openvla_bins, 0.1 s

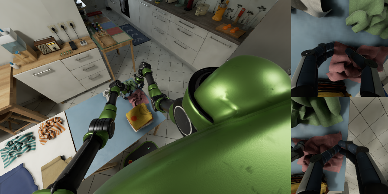R -57 -91 971, 0 53 85, 77 -54 34, 0, tips 0 -5 144, 12 5 146, -12 5 146. L -170 -6 948, 0 53 85, 75 -56 35, 28, tips 0 23 146, 12 -22 147, -12 -22 147. Base. Camera 1649, 0 -53 -85

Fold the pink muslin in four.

128 128 128 128 128 128 0 128 128 128 128 128 128 128 128 128 128 129 129 128 128 128 64 128 128 128 128 128 128 128 128 128 128 128 128
